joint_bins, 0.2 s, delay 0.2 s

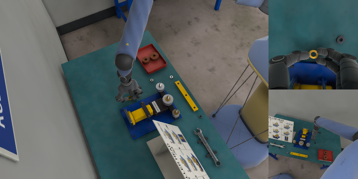R joints 102 38 -124 95 -62 6 -37, 804 -280 17, 0 0 -100, -100 -6 0, 19, tips 0 -22 159, 15 19 160, -15 19 161. Torso joints 750. Base. Camera 909 352 1182, -11 -50 -86, -93 35 -8

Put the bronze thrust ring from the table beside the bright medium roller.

138 132 132 137 119 133 132 6 128 128 128 128 128 128 128 128 128 129 128 128 128
